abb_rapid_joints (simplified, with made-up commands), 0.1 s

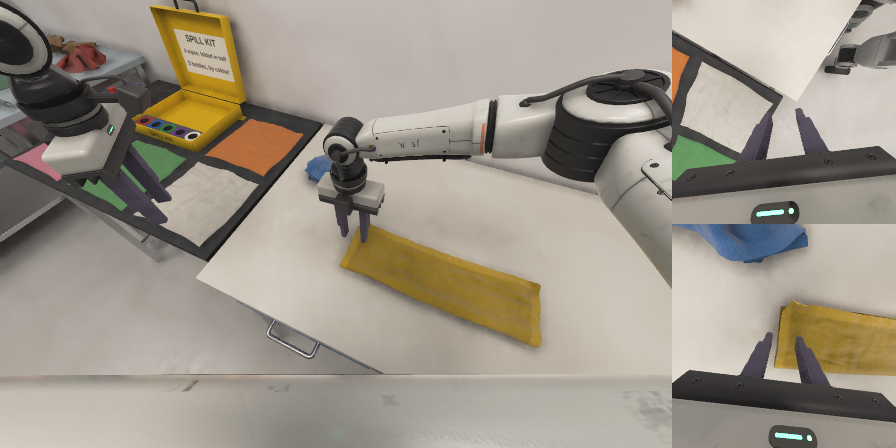R joints 90 9 -112 77 -84 76 -88, 473 -47 848, -5 -11 -99, -42 -90 13, 40. L joints 74 62 -60 109 88 -107 -31, 424 321 1012, 0 0 -100, -97 -24 0, 42. Torso joints 393. Base. Head 0 54. Camera 143 0 1351, 58 0 -81, 0 -100 0
T_ROB_R: MoveAbsJ [90.3,8.6,-111.9,76.9,-84.2,76.0,-88.1], v10, fine, tool0;
T_ROB_R: g_MoveTo 40.4;
T_ROB_L: MoveAbsJ [73.7,62.3,-59.6,109.4,87.8,-107.3,-31.3], v10, fine, tool0;
T_ROB_L: g_MoveTo 41.7;
Set_torso [392.7];
Set_base [0.0,0.0,0.0];
Set_head [-0.1,54.4];

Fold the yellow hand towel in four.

T_ROB_R: MoveAbsJ [89.4,8.2,-112.2,76.0,-84.7,75.4,-88.4], v40, fine, tool0;
T_ROB_L: MoveAbsJ [73.7,62.3,-59.7,109.3,87.8,-107.3,-31.3], v10, fine, tool0;
Set_base [-0.3,0.0,0.0];
Set_head [0.1,54.4];
